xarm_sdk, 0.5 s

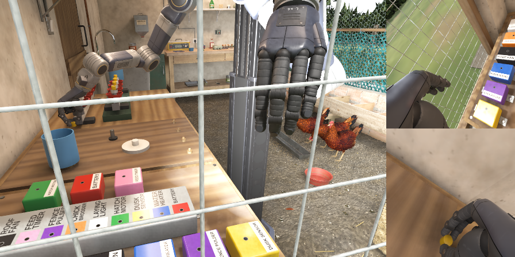R 566 -201 897, 0 0 -100, 94 -33 0, 11, tips 15 33 124, 24 58 126, 6 59 125, -10 40 63, -21 39 57. L 322 552 1110, 0 0 -100, -77 -64 0, 96, tips 15 12 123, 21 -106 124, 4 -106 125, -13 -107 122, -28 -104 102. Base. Camera 578 801 1221, -43 -82 -38, -88 47 -2
right.set_servo_cartesian([566.4, -201.4, 897.4, 179.8, 0.1, 70.5])
right.set_gripper_position(95)
right.move_thumb(15.1, 32.6, 123.9)
right.move_index(24.3, 57.7, 125.9)
right.move_middle(6.0, 58.9, 125.0)
right.move_ring(-9.8, 40.2, 63.0)
right.move_little(-21.1, 39.4, 56.8)
left.set_servo_cartesian([322.2, 551.9, 1109.6, 179.9, 0.1, -50.1])
left.set_gripper_position(850)
left.move_thumb(15.0, 12.0, 123.1)
left.move_index(21.1, -105.7, 124.2)
left.move_middle(4.0, -106.2, 125.3)
left.move_ring(-12.5, -106.9, 121.5)
left.move_little(-28.1, -104.4, 102.2)
base.move(0.0, 0.0, 0.0)

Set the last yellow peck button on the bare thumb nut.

right.set_servo_cartesian([545.5, -279.2, 993.6, 179.8, 0.2, 69.6])
right.set_gripper_position(0)
right.move_thumb(16.0, 44.4, 120.9)
right.move_index(22.3, 50.3, 123.5)
right.move_middle(6.1, 53.6, 122.9)
right.move_ring(-9.7, 40.2, 58.1)
right.move_little(-20.8, 40.2, 52.7)
left.set_servo_cartesian([321.9, 551.7, 1109.8, 179.9, 0.1, -50.1])
base.move(-0.1, 0.0, 0.0)
